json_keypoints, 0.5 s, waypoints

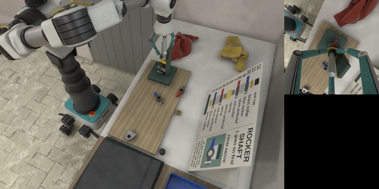R 497 204 162, 0 0 -100, 99 12 0, 29, tips 0 -21 199, 17 11 199, -19 10 199. Camera 843 -463 937, -33 45 -83, 85 53 -5
{"arm": {"points": [497.1, 203.4, 282.1, 472.8, 200.9, 162.1, 521.1, 206.8, 162.1], "thumb": [0.0, -20.6, 198.9], "index": [17.3, 11.0, 199.2], "middle": [-18.5, 10.1, 199.5]}}

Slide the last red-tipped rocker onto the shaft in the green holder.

{"arm": {"points": [489.7, 202.2, 291.2, 460.2, 199.0, 171.2, 519.0, 206.1, 171.2], "thumb": [0.0, -25.9, 199.9], "index": [22.5, 13.0, 199.3], "middle": [-22.9, 13.0, 199.6]}}
